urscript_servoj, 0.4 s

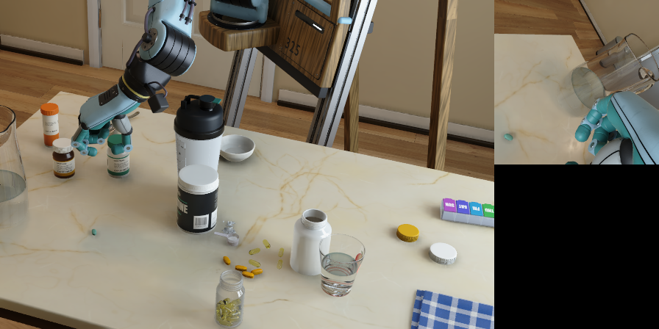R joints -39 47 21 78 -60 64 97, 759 420 144, -4 -13 -99, 96 -27 -1, 14, tips 17 26 106, 18 65 108, 6 44 74, -10 40 66, -22 39 60. Torso joints 548. Camera 1159 1607 906, -43 -73 -53, -88 47 7
servoj([-0.6828, 0.8238, 0.3622, 1.3566, -1.0442, 1.1255, 1.6910])
rq_move(219)
set_thumb([0.017, 0.026, 0.106])
set_index([0.018, 0.065, 0.108])
set_middle([0.006, 0.044, 0.074])
set_ring([-0.010, 0.040, 0.066])
set_little([-0.022, 0.039, 0.060])
set_torso([0.548])

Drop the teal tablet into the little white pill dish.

servoj([-0.7299, 1.0057, 0.3206, 1.2023, -1.0707, 1.1334, 1.7332])
rq_move(224)
set_thumb([0.017, 0.028, 0.106])
set_index([0.017, 0.064, 0.108])
set_ring([-0.010, 0.040, 0.067])
set_little([-0.021, 0.039, 0.059])
